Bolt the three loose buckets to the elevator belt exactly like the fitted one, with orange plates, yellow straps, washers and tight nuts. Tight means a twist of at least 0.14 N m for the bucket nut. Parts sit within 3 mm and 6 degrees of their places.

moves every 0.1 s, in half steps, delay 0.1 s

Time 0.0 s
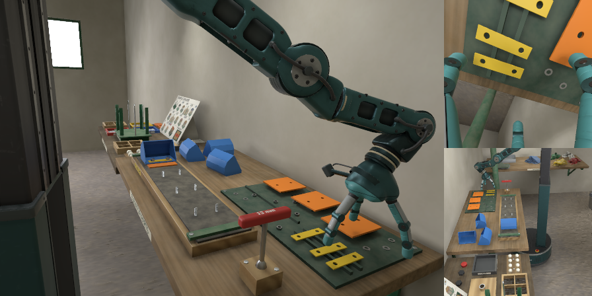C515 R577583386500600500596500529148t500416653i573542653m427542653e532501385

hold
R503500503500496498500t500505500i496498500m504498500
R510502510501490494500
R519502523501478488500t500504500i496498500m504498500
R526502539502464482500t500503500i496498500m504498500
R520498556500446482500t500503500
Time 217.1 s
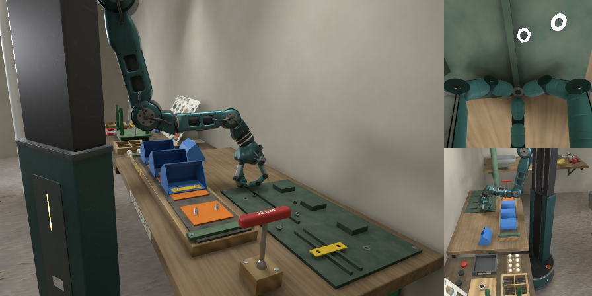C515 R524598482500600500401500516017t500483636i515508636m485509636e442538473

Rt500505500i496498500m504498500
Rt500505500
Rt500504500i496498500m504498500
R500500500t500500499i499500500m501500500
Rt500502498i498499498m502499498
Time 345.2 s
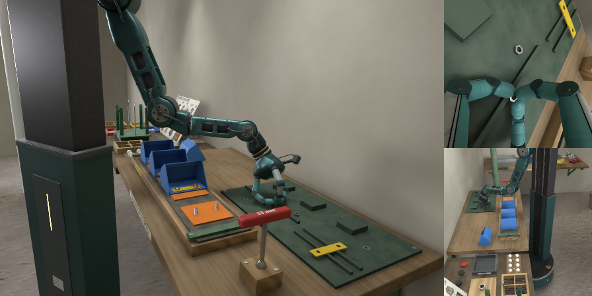C515 R543594443518573434426466442007t500485636i505503635m487508636e454534471

R487426501484482509500
R475410501470468514500
R464412498457454519500
R456424496445442524500
R452442495440434529500
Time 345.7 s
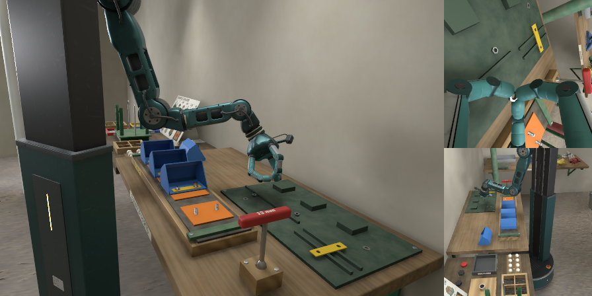C515 R538574443529560426444447436007t500485636i505503635m487508636e446536471

R450456495441432534500
R448468494443432536500
R450476495444430537500
R450482493448430539500
R450486493452430540500
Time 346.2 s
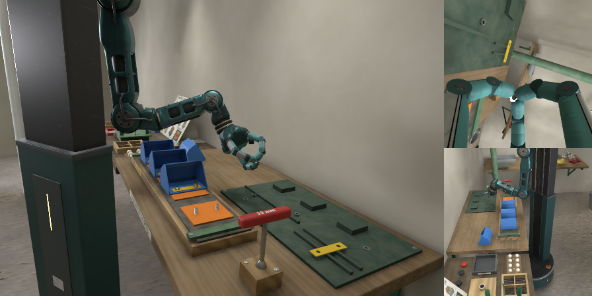C515 R526561442563535431505409459007t500485636i505503635m487508636e426539471

R454492494456432539500
R456496494460434540500
R458498495462436541500
R460500495464438541500
R460502497467438544500
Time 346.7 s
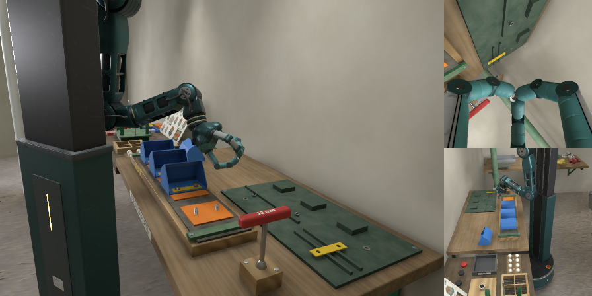C515 R513559441584542465549414514007t500485636i505503635m487508636e411538472

R460504497469438546500
R460504495471436547500
R458506497472434549500
R456510496475434554500
R455512498477432556500i498499499m506498497
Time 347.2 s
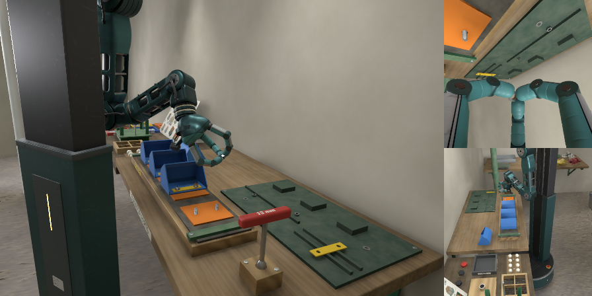C515 R501561441571571497554449567007t500485636i505503635m487508636e414539474

R455516500480428561500m506498497
R453518500483428564500m506498497
R452520501485430564500m506498497
R452524503489430565500m506498497
R450526505493430568500m506499497
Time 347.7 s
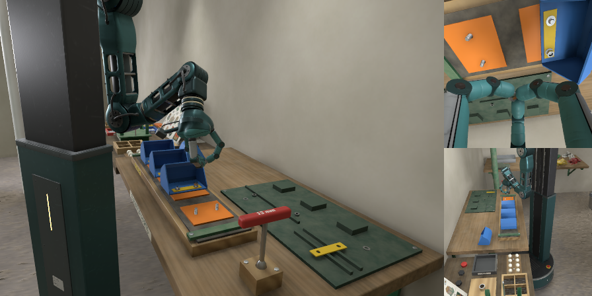C515 R487566441517598512516485598007t500485636i505503635m487508636e426539470

R447530506497430569500m506499497
R447536508501434568500m506499497
R448540511506438565500m506499497
R452542514506448555500m506499497
R457544517506460545500m506499497
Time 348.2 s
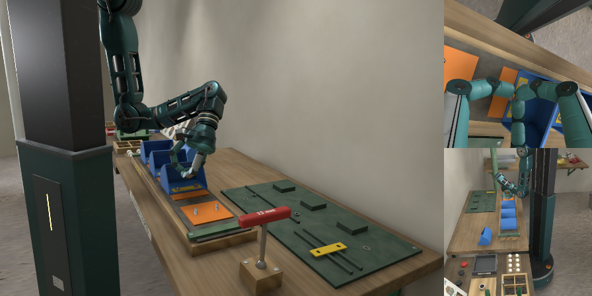C515 R471575442450587500464479591007t500485636i505503635m487508637e431539469

R468536515504476528500m506499497
R481526512504490511500m506499497
R490514506m506499497
Rm506499497
Rm506499497
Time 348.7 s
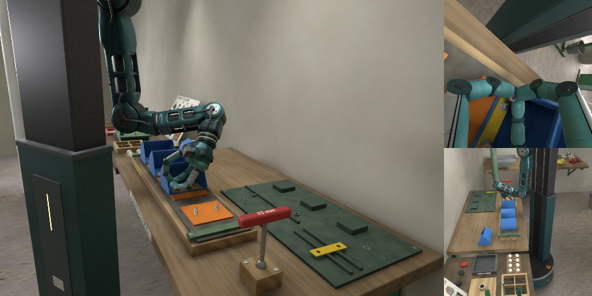C515 R463583446432573491452466581007t500485636i505503635m487508637e428539470

R502500500m506499497
Rm506499497
R505502507m506499497
R508504512m506499496
R512506517m506499496
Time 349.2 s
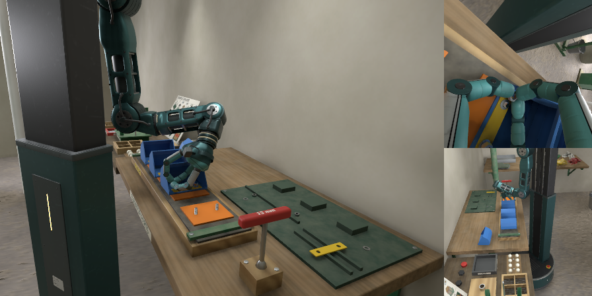C515 R464583447432573491452466581007t500485636i505503635m487508637e429539470

R512510521498500500500m506499496
R509512516m506499497
R502510509m506499497
R501506504m506499497
Rm506499497
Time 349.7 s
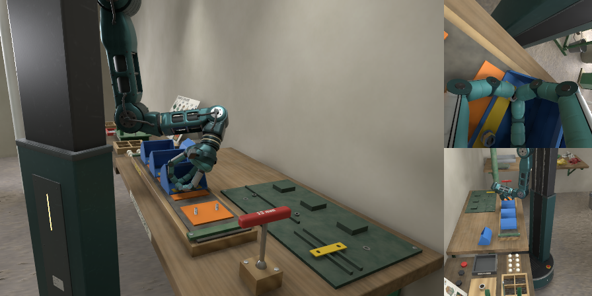C515 R466586450433573490452467581007t500485636i505503635m487508636e431539470

Rm506499497
Rm506499497
Rm506499497
R498502500i498499499m506499497
R498504500m506499497
R498506500m506499497
R498506500m506499497
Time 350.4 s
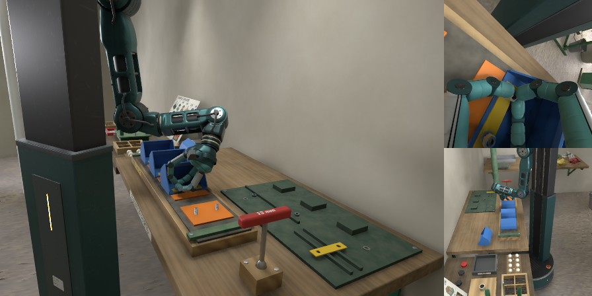C515 R466586450433573491452466581007t500485636i505503636m487508636e430539470

R500506500m506499497
R500504500m506499497
Rm506499497
Rm505499497
Rm505499497
Rm505499497
Rt500502499m504499498
Rt500501500i499500500m501500500
Rt500499500i501500500m499500500
Rt500499500i501501500m499501500
Rt500498500i502501500m498501500
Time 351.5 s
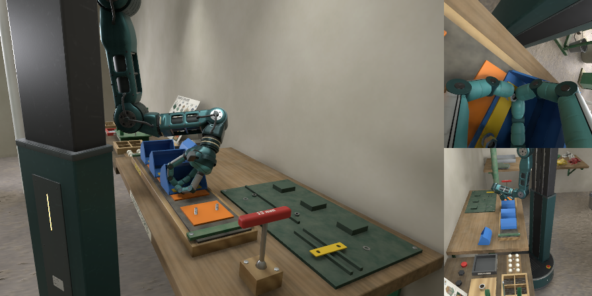C515 R466587450433573491452467581008t500484636i505503636m486508637e430539470

R500500500t500497500i503502500m498501500
Rt500496499i504502500m497502499
Rt500497500i504502501m498501500
Rt500501500i504502501m501500500
R500500500
hold
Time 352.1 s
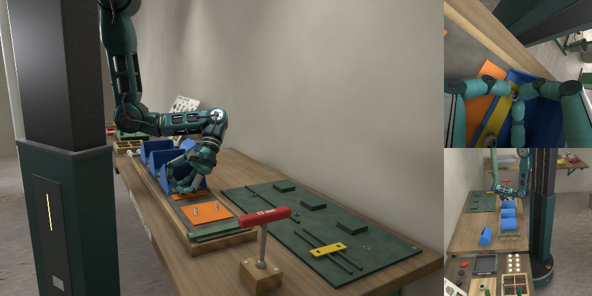C515 R466587450433573491452467581015t500481636i508505635m484509636e430539470

hold
R500498500
R502498500
R504498501
R504498499
R505494497
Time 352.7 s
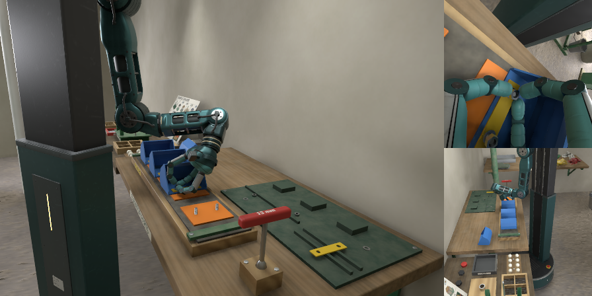C515 R467587450432573491452466581014t500482636i511506636m485509636e431539470

R511482488i504503500
R519466480t500498500i506503500m498501500
R528446478499496496500t500493500i510506500m494504499
R536430486498488489500t500487502i512507501m489506500
R552422506498474481500t500485504i515508505m486508505
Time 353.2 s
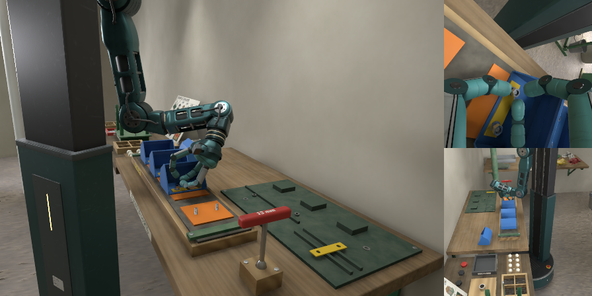C515 R471580447434574490451467581023t500480636i516510636m483510636e435539470

R567422532498464475500t500486510i513508511m487507511
R567438567500460473500t500483514i512507513m488507513
R558458595504458474500t500482511i516509511m484509511
R546474611509460477500t500481506i517510506m483510506
R536484619512466482500t500482501i517510502m483510502
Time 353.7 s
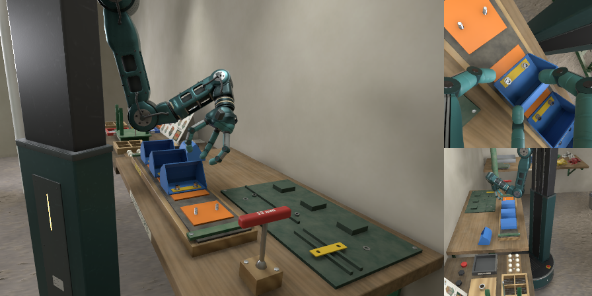C515 R489562461461588471419483557079t500451652i541524651m459524651e440538475

R525492623515470487500t500482499i516510500m484509500
R516496627518470492500t500483499i516509500m484509500
R506500627517472496500t500485500i516509500m484509500
R498504627519474498500t500486501i514508500m486508500
R488504626518476502500
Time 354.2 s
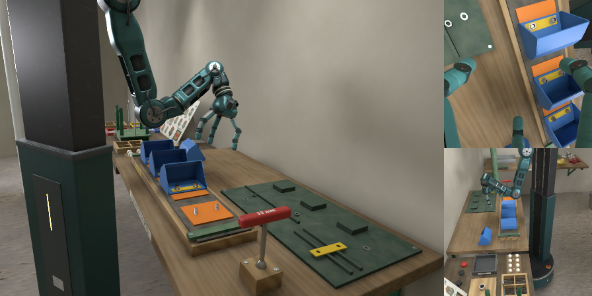C515 R495560491477594474406486532132t500425652i564537653m436537653e443537482

R481504627517476506500t500495500
R473506625516478510500
R466508623513478513500
R456510619510478519500
R452512618508476520500
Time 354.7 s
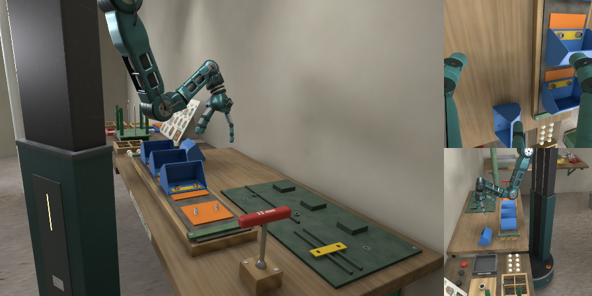C515 R488561529476595482403476505148t500416653i573542653m427542653e447532498

R465516617509474516500
R479522620511474513500
R489528621515474507500
R494532618518474504500
R494538599518478504500
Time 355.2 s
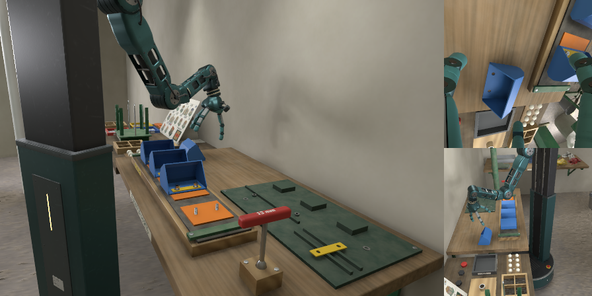C515 R481566558469593482408466481148t500416653i573542653m427542653e449525511

R493540576514482503500
R492536545510488502500
R492528519
R497518503
hold
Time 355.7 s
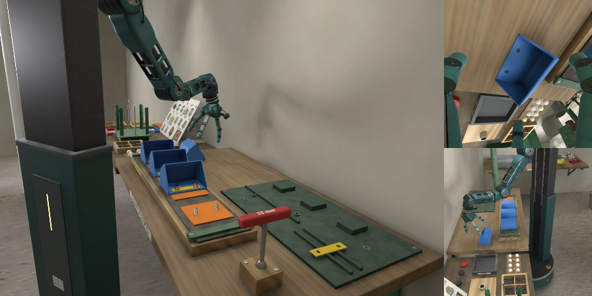C515 R479574576469594486413466465148t500416653i573542653m427542653e450519519

hold
R500500500
R498502500
R496508499
R495518497500498500500
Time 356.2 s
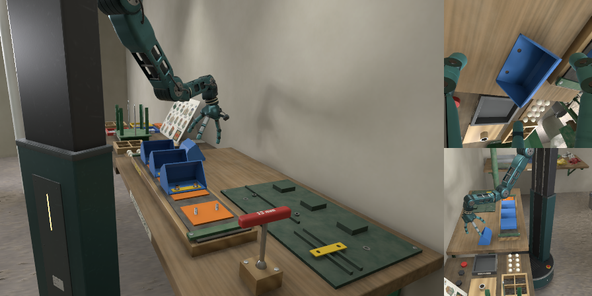C515 R479576576469594487413466465148t500416653i573542653m427542653e450519519

R493530496
R489540495500498500500
R487540495
R489536495
R491530496
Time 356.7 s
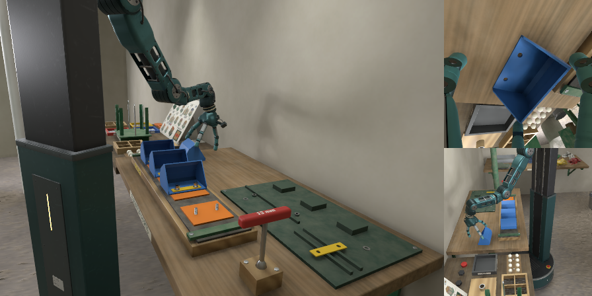C515 R476585575469594486413466464148t500416653i573542653m427542653e449521518

R493522496
R496510499
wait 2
Rt500503500
Rt500508500
Rt500511500
